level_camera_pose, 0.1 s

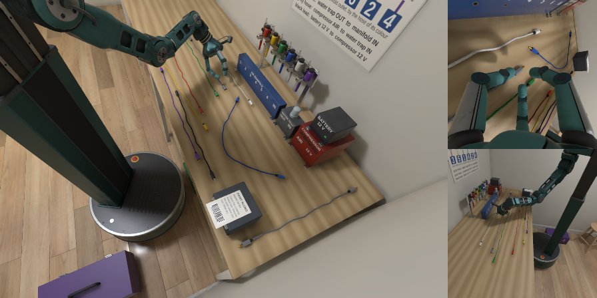R 48 611 817, 46 64 -62, -50 -39 -77, 30, tips 0 -24 153, 20 12 153, -20 12 152. Base. Camera 1432, 8 84 54, 100 -9 0
R512653454546564438450461423030t500500500i500500500m500500500 B500500500

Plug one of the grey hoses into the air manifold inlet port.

R512656455546564439450462422030i499499500m500499500
